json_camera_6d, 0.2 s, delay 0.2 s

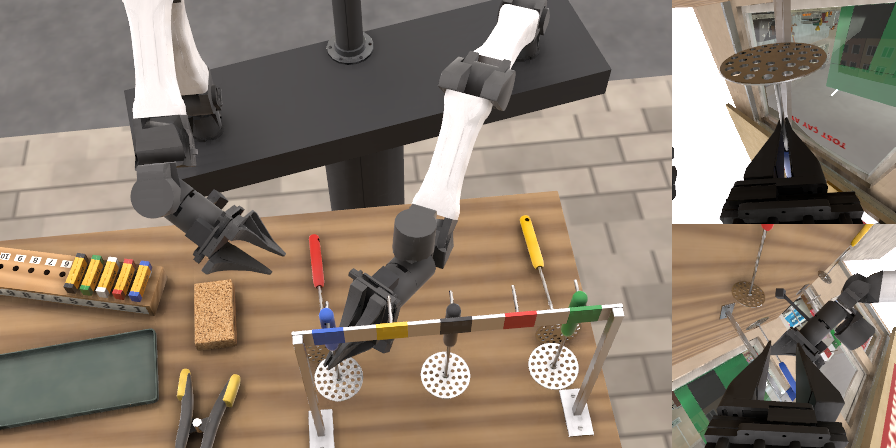R -94 52 1253, 80 61 1, 58 -76 -27, 32. L -5 185 1161, -63 53 -57, 77 52 -36, 4. Camera 1228, -8 -55 -83
{"right": {"position": [-0.094, 0.052, 1.253], "rotation": [0.157, -0.226, 0.961, 0.585, -0.763, -0.275], "gripper": 0.032}, "left": {"position": [-0.005, 0.185, 1.161], "rotation": [-0.105, 0.667, 0.738, 0.773, 0.522, -0.362], "gripper": 0.004}}

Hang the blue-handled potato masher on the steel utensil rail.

{"right": {"position": [-0.093, 0.052, 1.253], "rotation": [0.157, -0.226, 0.961, 0.584, -0.764, -0.275], "gripper": 0.032}, "left": {"position": [-0.003, 0.190, 1.155], "rotation": [-0.103, 0.683, 0.723, 0.776, 0.510, -0.371], "gripper": 0.024}}
